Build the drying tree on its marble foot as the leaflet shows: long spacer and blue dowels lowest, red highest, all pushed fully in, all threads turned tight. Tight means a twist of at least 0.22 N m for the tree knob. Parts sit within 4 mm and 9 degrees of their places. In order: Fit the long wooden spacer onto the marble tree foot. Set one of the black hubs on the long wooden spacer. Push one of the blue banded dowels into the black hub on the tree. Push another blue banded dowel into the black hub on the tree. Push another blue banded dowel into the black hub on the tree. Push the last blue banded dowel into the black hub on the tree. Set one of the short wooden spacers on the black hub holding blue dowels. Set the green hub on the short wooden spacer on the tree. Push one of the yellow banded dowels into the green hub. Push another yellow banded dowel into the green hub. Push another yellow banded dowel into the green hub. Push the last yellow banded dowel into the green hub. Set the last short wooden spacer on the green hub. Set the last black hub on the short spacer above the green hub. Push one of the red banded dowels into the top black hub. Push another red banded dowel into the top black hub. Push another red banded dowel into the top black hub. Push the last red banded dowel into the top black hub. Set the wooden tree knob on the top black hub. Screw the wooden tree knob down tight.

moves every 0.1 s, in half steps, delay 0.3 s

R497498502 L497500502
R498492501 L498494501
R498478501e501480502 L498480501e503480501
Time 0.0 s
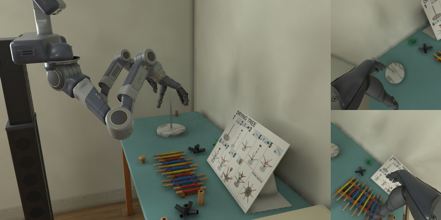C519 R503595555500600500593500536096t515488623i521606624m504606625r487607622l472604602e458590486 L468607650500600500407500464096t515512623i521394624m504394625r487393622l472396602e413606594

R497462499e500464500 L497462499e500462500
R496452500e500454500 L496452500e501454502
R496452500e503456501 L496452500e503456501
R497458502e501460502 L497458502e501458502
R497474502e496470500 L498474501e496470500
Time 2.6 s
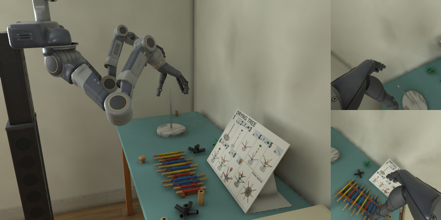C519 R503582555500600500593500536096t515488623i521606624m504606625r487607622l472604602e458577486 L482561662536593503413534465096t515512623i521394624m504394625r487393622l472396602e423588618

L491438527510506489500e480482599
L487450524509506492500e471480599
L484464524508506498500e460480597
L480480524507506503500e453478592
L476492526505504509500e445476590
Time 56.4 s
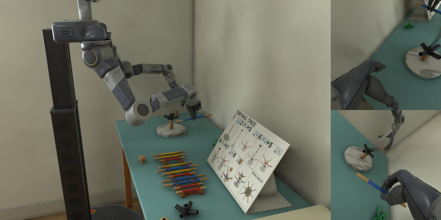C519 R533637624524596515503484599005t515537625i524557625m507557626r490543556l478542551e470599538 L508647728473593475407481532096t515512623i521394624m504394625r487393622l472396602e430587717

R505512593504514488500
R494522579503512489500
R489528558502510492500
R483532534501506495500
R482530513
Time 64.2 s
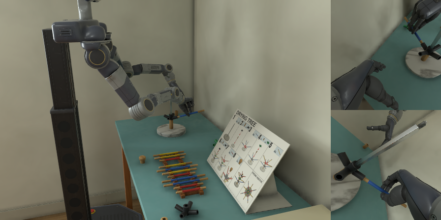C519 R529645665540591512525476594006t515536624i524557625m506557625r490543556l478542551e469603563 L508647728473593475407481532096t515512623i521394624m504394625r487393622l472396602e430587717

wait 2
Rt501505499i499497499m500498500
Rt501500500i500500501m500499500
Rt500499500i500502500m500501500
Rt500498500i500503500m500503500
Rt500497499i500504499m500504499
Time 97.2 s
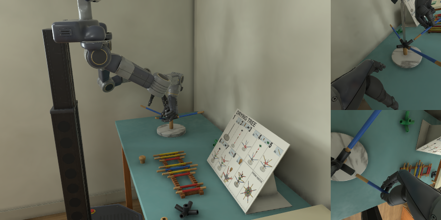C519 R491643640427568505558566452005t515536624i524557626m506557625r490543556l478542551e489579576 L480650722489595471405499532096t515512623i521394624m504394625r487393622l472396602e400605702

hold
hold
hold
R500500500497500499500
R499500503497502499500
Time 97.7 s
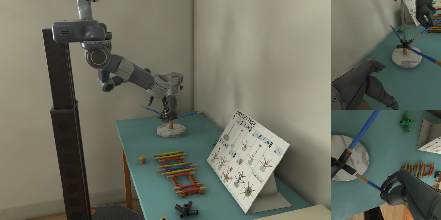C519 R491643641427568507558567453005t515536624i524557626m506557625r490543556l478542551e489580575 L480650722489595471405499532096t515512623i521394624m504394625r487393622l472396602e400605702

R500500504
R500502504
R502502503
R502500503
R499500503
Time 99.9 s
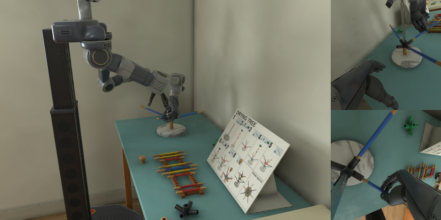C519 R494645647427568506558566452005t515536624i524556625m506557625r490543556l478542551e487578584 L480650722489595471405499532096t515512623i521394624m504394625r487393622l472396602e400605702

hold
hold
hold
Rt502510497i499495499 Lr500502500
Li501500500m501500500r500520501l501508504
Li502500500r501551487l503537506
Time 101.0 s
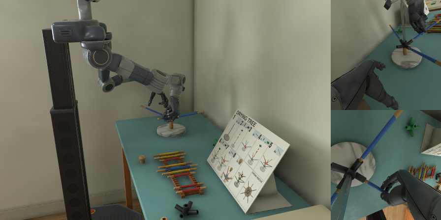C519 R494646649427568506558566452005t515536624i524556626m506557625r490543556l478542551e486577587 L480650722489595471405499532096t515512623i523395624m506394625r489456593l477449599e400605702

Rt502508498i499496498m500497499 Lt500496501i500507501m500504500r500500497l500499495
Rt501503500i500499500m500499500 Lt500488501i500515501m500512500
Rt500499500i500501500m500501500 Li501514501m500512500
Rt500498500i500502500m500502500 Lt500487500i501511500m500512500
Rt500497500i500503500m500503500 Lt500488500i500511500m500512500
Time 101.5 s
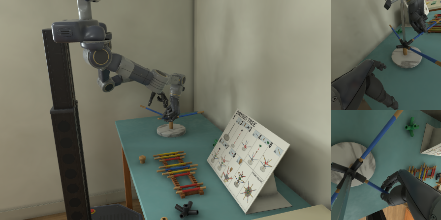C519 R494646649427568506558566452006t515536624i524556625m506557625r490543556l478542551e486577587 L480650722489595471405499532096t515510624i523400625m506396625r490460568l479461561e400605702

Rt500496500i500504500m500504500 Lt500487500i500511500m500512500
Ri500505500m500504500r500498504l500499504 Lt500487500i500511500m500512500
R498498497l500499503 Lt500489500i500512500m500512500
Rt501499500r500498507l501498506 Lt500490500i500513500m500512500
Rr500500504l501499503 Lt500491500i500511500m500512500
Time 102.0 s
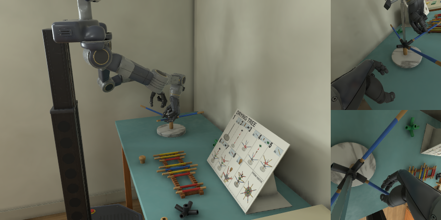C519 R494646649427568506558566452014t514532625i524561626m506561625r490543556l478542551e486577587 L480650722489595471405499532056t515489624i524420626m506417625r490460567l478461560e400605702

Rr500500504l500500503 Lt500491500m500505500
Rl500500502 Lt500492500m500505500
Rr500500502 Lt500497500m500504500
Li500501500m500501500
Rr500499501l501500501 L499496494t500494499i499504499m500503499r500499498l501500499
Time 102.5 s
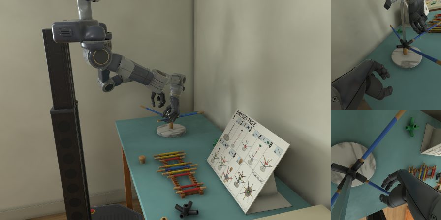C519 R494646649427568506558566452018t515530625i524564626m507563625r490541564l478540557e486577587 L480650722489595471405499532025t515474624i524436626m506433625r490460567l478461560e400605702

Rr500499501 L497484472501504497500t500498500i500500499m500501500r500499500l501500500
R500496493 L497472445504510495500i500499500
R513480487e511484495 L495460423506512494500
R530464480502500499500 L494454410505516492500e487518459
R548452471509498495500 L496452404505518492500e489518460
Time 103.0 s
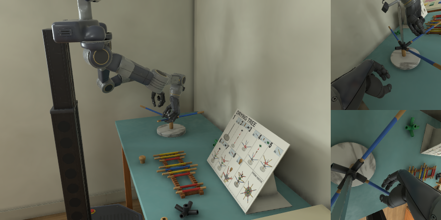C519 R494646649427568506558566452018t515530625i524564626m507563625r490540566l479539559e486577587 L480648720490595471406500533016t515468624i523439625m506437625r490460566l479461559e400606701

R559450462517494490500 L496450402505518492500e496518458
R566454455521492485500 L495450400505518492500e500516458
R570462450525492483500 L494450401504520491500e504514460
R572466449527490483500 L495454400504520491500e506512464
R570468450527490483500 L498458401505520492500
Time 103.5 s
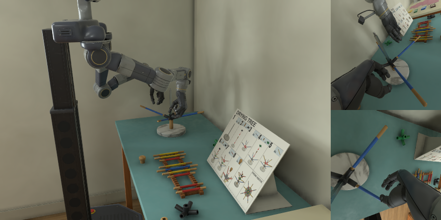C519 R504637644430571509562566458018t515530625i524564626m507563625r490540566l479539559e491573579 L479637697493597478411504546018t515469624i524437625m506437625r490459566l479461560e397611689

R569468451527492483500 L501462398505520492500
R569470451527492483500 L507470395504518491500
R570470453526490482500 L513482394504518491500
R570470453526490482500 L517490394504520491500
R570470450527492483500e491500451 L521502396504520491500e519498516
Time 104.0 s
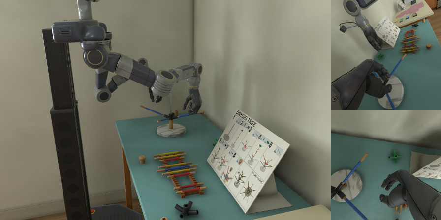C519 R525628631440577522575563480018t515530625i524564626m507563625r490540566l479539559e495572557 L479625670497599484422508562018t515469624i524437625m506437625r490459566l479461560e399614678

R570470450527492483500e493498458 L525512398504518491500e527496528
R570470453525492483500e494496471 L528518399504516491500e537494534
R565474456521494485500 L530524400502516492500
R554476462517494490500 L532528403502516492500
R542478472512496493500 L532530406502516492500
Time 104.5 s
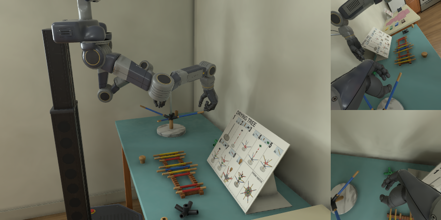C519 R547619618451578538586552504018t515530625i524564626m507563625r490540566l479539559e492573543 L486624639503599489436511576018t515469624i524437625m506437625r490459566l479461560e404615679

R522486487506498494500 L531532404502514492500
R504494495502500496500 L529534405502514492500
L526534405500514493500
L526536405500512493500
L526536405500512493500
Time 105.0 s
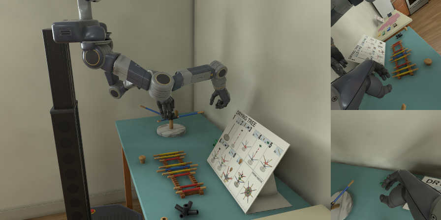C519 R559614610455577545589544513018t515530625i524564626m507563625r490540566l479539559e492571540 L495632612508599491449511586018t515469624i524437625m506437625r490459566l479461560e422611686

R497500502 L526536405500512493500e578472462
L523536404500510493500e574470453
L522536405500510496500
L522538405500510496500
L523538407500508496500
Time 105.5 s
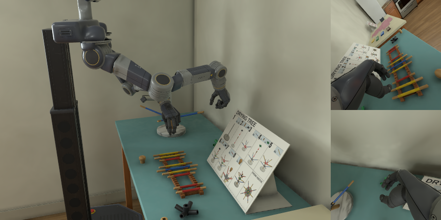C519 R559614610456577546589543513018t515530625i524564626m507563625r490540566l479539559e492572540 L501641588511599492461512591018t515469624i524437625m506437625r490459566l479461560e443605680

L519540411500508496500
L518542421500508496500
L514546447500506496500
L509546473
L505530492
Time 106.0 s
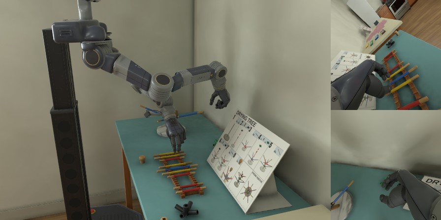C519 R559614610456577546589544513018t515530625i524564626m507563625r490540566l479539559e492572540 L507654560513599492471511595018t515469624i524437625m506437625r490459566l479461560e458597660

hold
L499498503499500498500
L499498503
hold
hold
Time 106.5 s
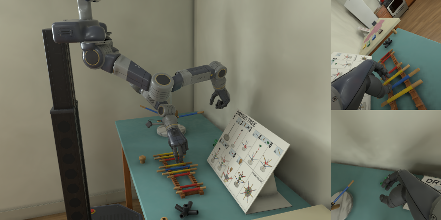C519 R559614610456577546589543513018t515530625i524564626m507563625r490540566l479539559e492572540 L509661554515599492473512596018t515469624i524437625m506437625r490459566l479461560e459594648

hold
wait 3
R498498504 L497498502
R496498505 L495498503
hold
R497498502
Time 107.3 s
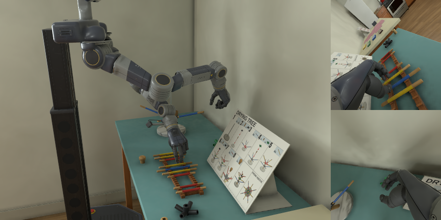C519 R559614610456577546589544513018t515530625i524564626m507563625r490540566l479539559e492572540 L509662554515599492473512596018t515469624i524437625m506437625r490459566l479461560e459594648

hold
hold
L497516502
L497534502
R497498502 L497538502
L497532502
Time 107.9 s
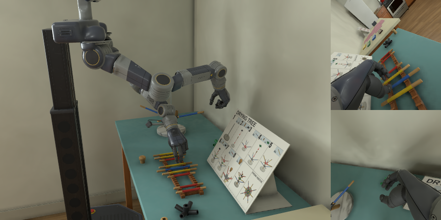C519 R559614611456577546589544513018t515530625i524564626m507563625r490540566l479539559e492572540 L509662554515599492473512596018t515469624i524437625m506437625r490459566l479461560e459594649

L497528502
L497520502
L498510504
hold
hold
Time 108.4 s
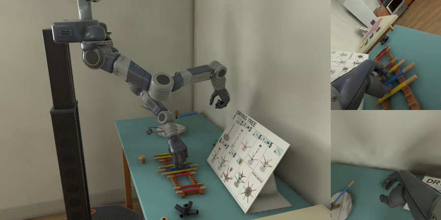C519 R559614611456577546589544513018t515530625i524564626m507563625r490540566l479539559e492572540 L509671554515599492473512596018t515469624i524437625m506437625r490459566l479461560e457595644

L497498502
Li500501500m500501500
Lt500496500i500505500m500505500
Li500505500m500505500
Lt500496500i500506500m500505500
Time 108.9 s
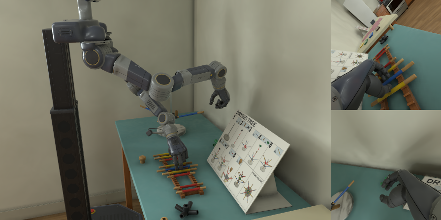C519 R559614611456577546589543513018t515530625i524564626m507563625r490540566l479539559e492572540 L509672554515599492473512596017t515468624i524437625m506437625r490459566l479461560e456595643

Lt500496500i500506500m500505500
Lt499500500i500506500m500506500
Lt500497499i499502499m500502499r500500499
Lt501492497i499503498m500502497r500500498l500500498
Lt501489496i499503498m500502497r500500497
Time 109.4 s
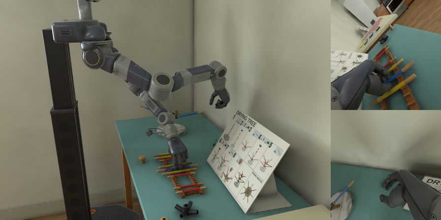C519 R559614611456577546589544513018t515530625i524564626m507563625r490540566l479539559e492572540 L509673554515599492473512596008t515465625i524443626m506442626r490459566l479461560e456595643

L497492502t501490497m500503498r500500497l500500497
L497484502i499505498m500505498r500500497
L497474502r500500497l501499498
L498462501r500500497l501499498e516490518
L498456501
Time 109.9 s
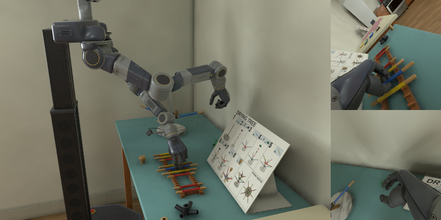C519 R559614611456577546589544513018t515530625i524564626m507563625r490540566l479539559e492572540 L509672554515599492473512596006t515464624i524443626m506443625r490460564l479460557e456595643

L497454502m499504499r500499497l500500498
L497468502
L498484501r500499497l500500498
hold
hold
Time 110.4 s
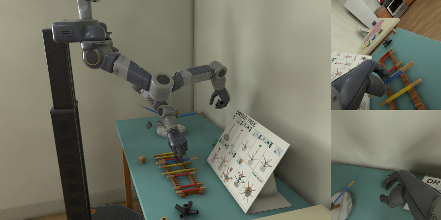C519 R559614611456577546589544513018t515530625i524564626m507563625r490540566l479539559e492572540 L509663554515599492473512596006t515464624i524444625m506443625r490459560l479459554e459594649

L497498502r500499499l500499499
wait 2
L500486516
L506466541502498499500
L510458566503492498500
L513460583504488500500
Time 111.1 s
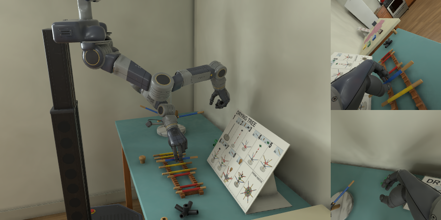C519 R559614611456577546589544513018t515530625i524564626m507563625r490540566l479539559e492572540 L509661554515599492473512596006t515464624i524444625m506443625r490458556l478458552e460593649

L516462591506486499500
L517464593508486498500e486510565
L517464593508484498500e485506560
L519464594508484498500
L519464594508484498500
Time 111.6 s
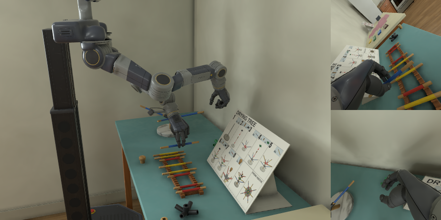C519 R559614611456577546589544513018t515530625i524564626m507563625r490540566l479539559e492572540 L513651572517598496466510593006t515464624i524444625m506443625r490458556l478458552e457597666

L517464593509482499500
L517464593509482499500
L519466594508482498500
L519468594508482498500e483498538
L517468593510480497500e485496537
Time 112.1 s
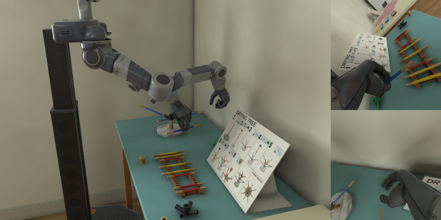C519 R559614611456577546589544513018t515530625i524564626m507563625r490540566l479539559e492572540 L518641600519598507450504587006t515464624i524444625m506443625r490458556l478458552e451600680

L515468594510480497500e483496534
L515470594507482496500e479496531
L513472595507482496500e479496531
L512474596510480497500
L510476597510482497500
